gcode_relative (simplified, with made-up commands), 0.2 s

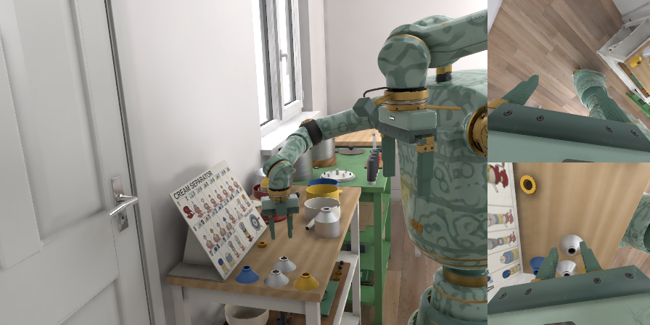R 481 -220 93, 0 -1 -100, -99 12 0, 42. L 391 380 424, 0 0 -100, 0 -100 0, 110. Base. Camera 769 1093 662, -14 -96 -24, -98 16 -8

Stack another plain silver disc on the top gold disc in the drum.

T1 G91 G1 X3.9 Y26.1 Z-15.0 A0.3 B0.3 C0.4 S41.8
